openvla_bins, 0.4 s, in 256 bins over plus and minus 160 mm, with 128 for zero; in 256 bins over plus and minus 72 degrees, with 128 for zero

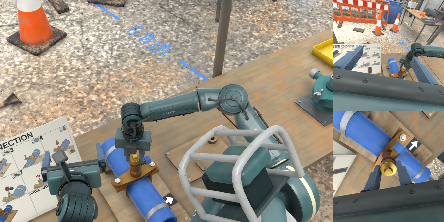R -105 156 1398, -1 69 72, 99 10 -8, 35. L -224 101 1007, -22 -46 86, 98 -13 17, 110. Base. Camera 1327, 2 -70 -71

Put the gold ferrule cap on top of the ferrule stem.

128 125 125 127 157 158 66 128 128 128 128 128 128 255 128 128 128
